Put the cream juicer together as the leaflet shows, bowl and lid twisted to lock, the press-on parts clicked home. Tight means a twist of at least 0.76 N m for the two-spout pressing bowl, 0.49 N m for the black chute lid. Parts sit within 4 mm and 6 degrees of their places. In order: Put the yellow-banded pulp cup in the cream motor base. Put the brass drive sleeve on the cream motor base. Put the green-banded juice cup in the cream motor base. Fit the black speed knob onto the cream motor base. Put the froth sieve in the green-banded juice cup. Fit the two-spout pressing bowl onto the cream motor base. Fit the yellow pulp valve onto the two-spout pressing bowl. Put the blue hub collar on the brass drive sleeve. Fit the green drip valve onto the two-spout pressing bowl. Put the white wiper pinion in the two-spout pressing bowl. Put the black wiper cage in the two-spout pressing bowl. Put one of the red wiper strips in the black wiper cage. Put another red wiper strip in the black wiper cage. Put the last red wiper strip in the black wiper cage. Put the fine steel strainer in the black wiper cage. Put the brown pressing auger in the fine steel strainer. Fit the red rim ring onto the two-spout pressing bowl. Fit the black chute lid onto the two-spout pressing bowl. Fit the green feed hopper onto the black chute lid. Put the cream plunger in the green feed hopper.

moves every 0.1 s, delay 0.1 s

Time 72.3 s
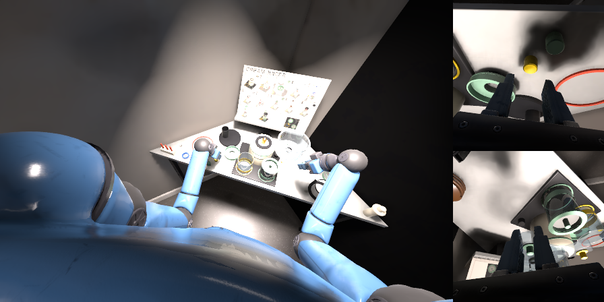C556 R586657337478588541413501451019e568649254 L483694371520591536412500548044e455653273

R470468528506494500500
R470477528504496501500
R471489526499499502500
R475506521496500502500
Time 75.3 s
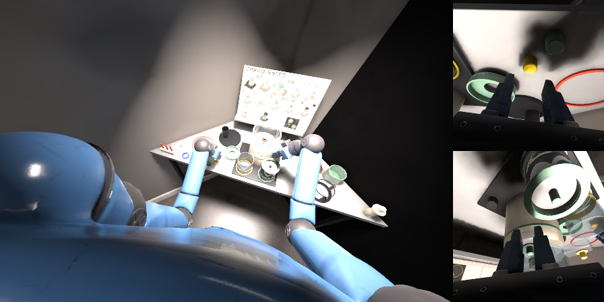C556 R564667357473588539418500443019e563647263 L483694371520591536412500548044e455653273

R490500494500514501500 L500514499
R488500493500517501500 L500518499
R488500494500516501500 L500518499
R488500495500515501500 L500516499
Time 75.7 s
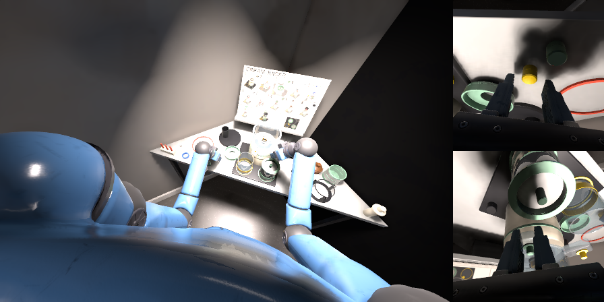C556 R560667355481588543408500460019e560648259 L483701371520591536412500548044e455653272

R489500496500514501500 L500512500
R491500497500511501500 L500506500
R493500498500508501500 L500501500
hold
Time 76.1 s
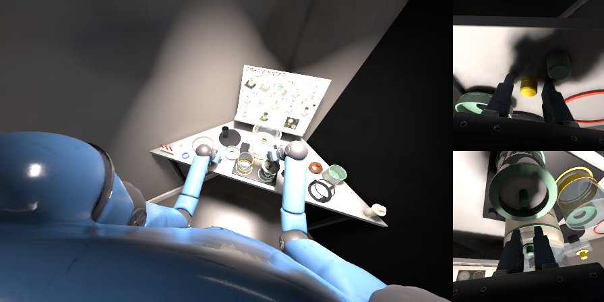C556 R555667354489588546403500477019e557650255 L483705371520591536412500548044e454654272

R498500499500503501500
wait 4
L499499500
L498499500
hold
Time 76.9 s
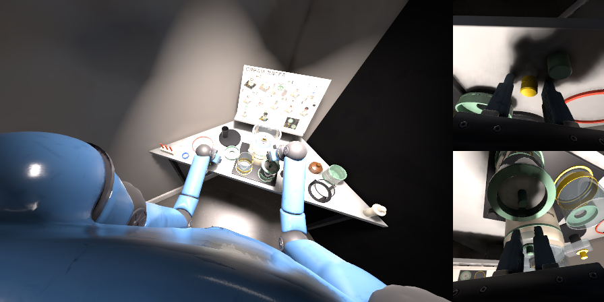C556 R555667354490588546403500477019e556650255 L483705371519591536412500548044e454654271

hold
hold
R499499499501500500500
hold
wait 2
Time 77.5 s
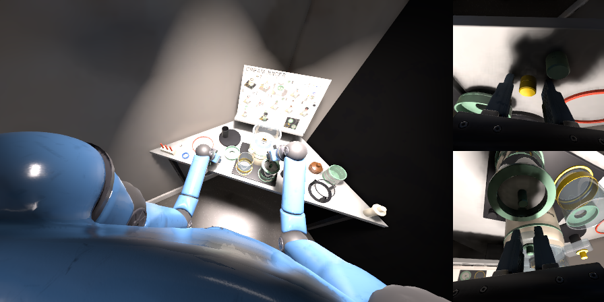C556 R555667353490588546403500477019e556650254 L483705371520591536412500548044e454654271

R500499499
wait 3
R500499499500500500525 L500499500500500500460
L500499500500500500460
L500500499500500500460
L500500499
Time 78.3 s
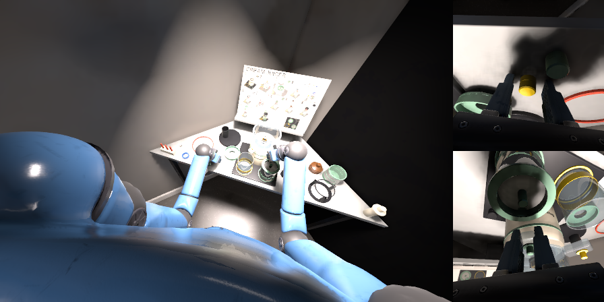C556 R555667354490588546403500477019e556650255 L483705371520591535412500548043e454654272

L500499499500500500465
L500499500
hold
hold
R500497500500501500500 L501496500
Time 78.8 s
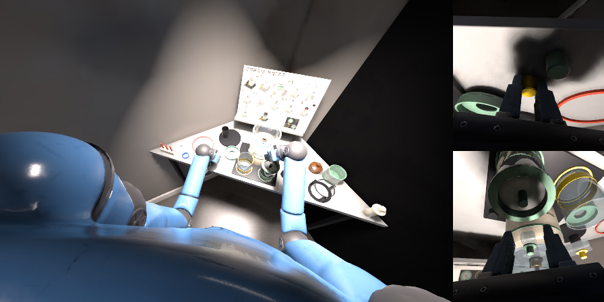C556 R555667354490588546403500477044e556650255 L483705371520591535412500548023e454654272

R500486497499502500500 L503482499500502500500
R501476491499502500500 L507467499500505500500
R506481480500503500500 L515459497500507500500
R511494470499505500500 L523457495500508500500
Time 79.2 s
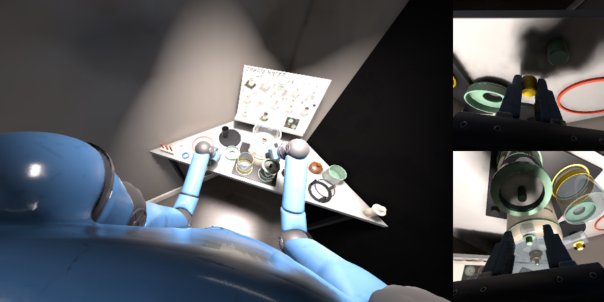C556 R556661352491588546402500480044e556650256 L484697371521591535414500551023e455653272

R512509462498507500500 L530459494500509500500
R509521459498509500500 L535462494500509500500
R497530463498510500500 L537464493500509500500
R483534469498510500500 L538465493500509500500
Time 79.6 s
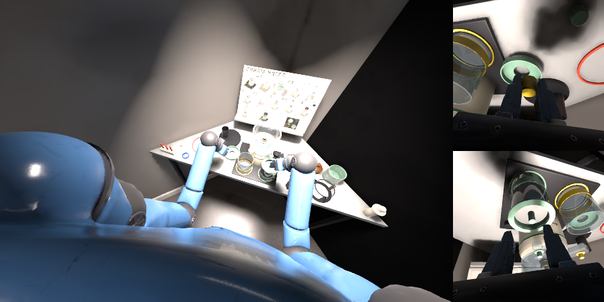C556 R560664336495589545400500490044e556653242 L497679368525591532421500562023e458652278

R473534475498510500500 L538466493499508500500
R467534481498510500500 L538466493499508499500
R465534486498510500500 L538466494500507499500
R465533489498509500500 L538468494500506500500
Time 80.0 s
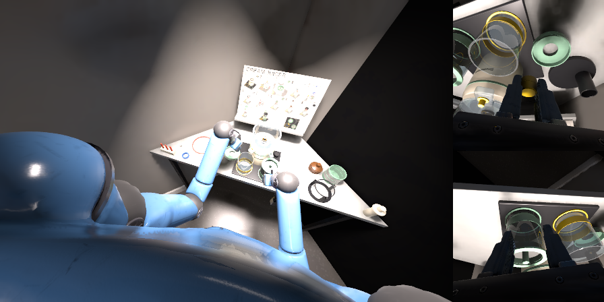C556 R550679325503591542400500506044e555654225 L514664365529591528430500571023e465650287

R471532492499505501500 L536475494
R480528495499502501500 L531485494
R490516497 L521502496
L512514498
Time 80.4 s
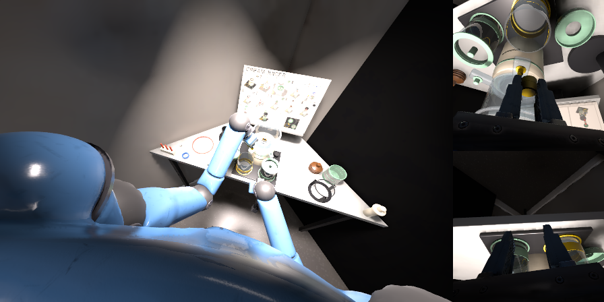C556 R537693321506591540401500515044e556654222 L529653362530592527434500575023e474645293

L505512499
hold
hold
R500500500
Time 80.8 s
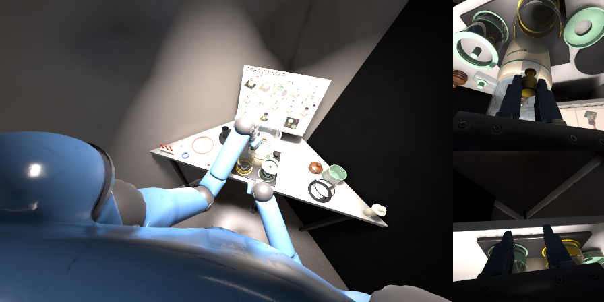C556 R536694321506591540401500515044e556654222 L533657362530591527434500575023e475646292

hold
L499500500
L499502500
L499504500
L499505500
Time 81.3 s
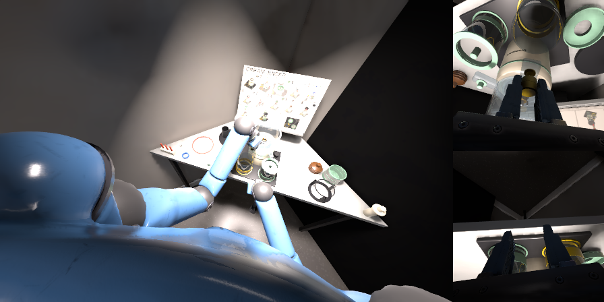C556 R536694321506592540401500515044e556654222 L533657362530591527434500575023e474646292

L500505500
L499506500
L499506500
L499507500
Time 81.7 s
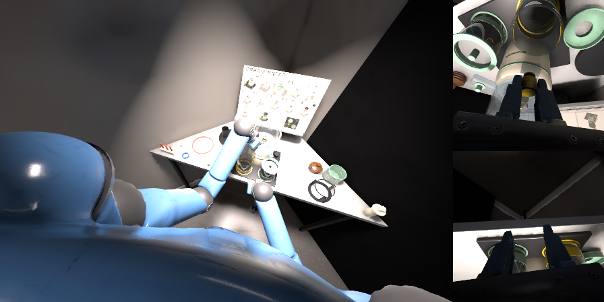C556 R536694321506591540401500515044e556654222 L533659362530591527434500575023e474646291

hold
L500500501500500500500
hold
hold
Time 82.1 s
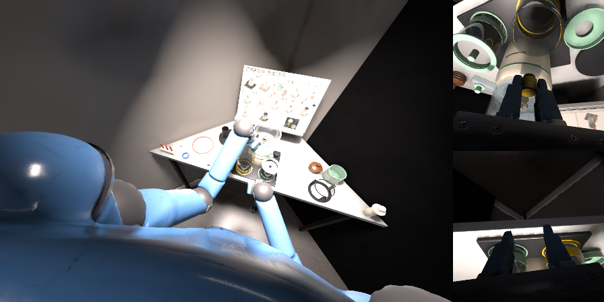C556 R536694321506591540401500515044e556654222 L533660362531591528434500575023e473647291

hold
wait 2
L500508500500500501500
L500515501
L501521501
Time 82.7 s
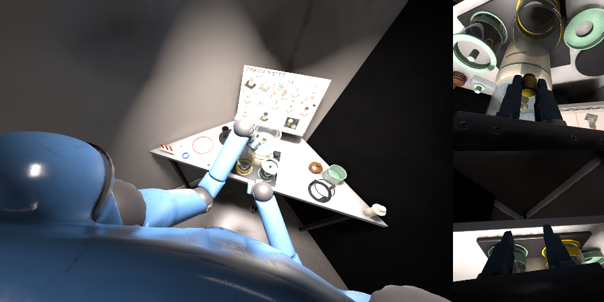C556 R536694321506591540401500515044e556654222 L533660362531591528434500575023e474647291

L501523502
L501524502
L500522502
L499512501
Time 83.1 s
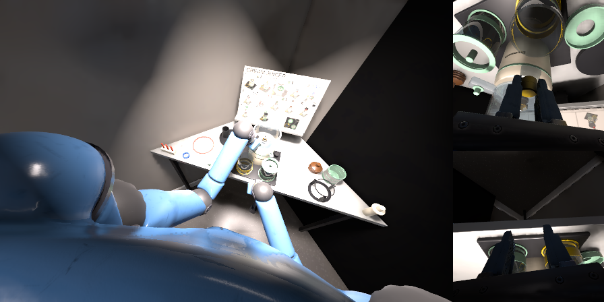C556 R537694322506591540401500515044e557654224 L534661364532590530434499575023e474647292

L499502500
L499500500
L499499500
hold
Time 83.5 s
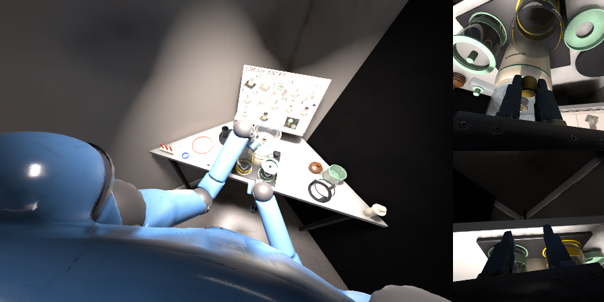C556 R536694320506592540401500515044e556654222 L532661362530591527434500575023e473647290

L499499500500500500500
hold
L499499500500500500539
hold
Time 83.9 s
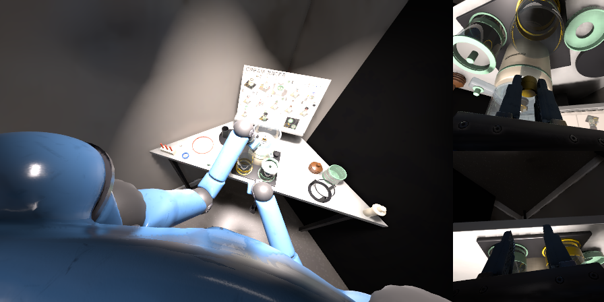C556 R536694321506591540401500515044e556654222 L532661362530591527434500575023e473647290

hold
hold
hold
hold
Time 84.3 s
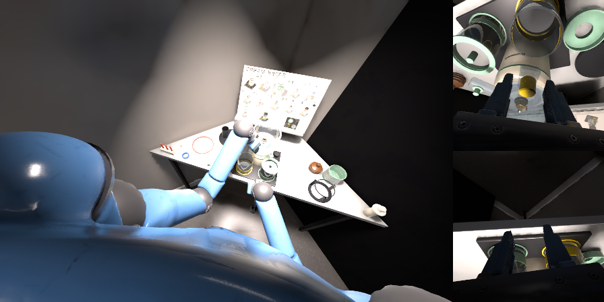C556 R536694321506591540401500515044e556654222 L532661362530591527434500575054e473647290

L500497500
L497484500
L492471500
L482473501
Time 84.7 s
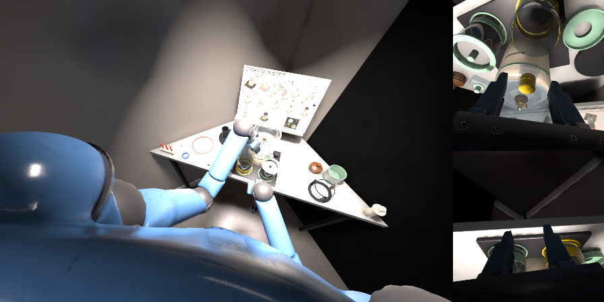C556 R536694321506592540401500515044e556654222 L532658362530591527434500575062e474646291

L472482503499499501500
L460498504498497502500
L452512505498495503500
L450520504497494504500
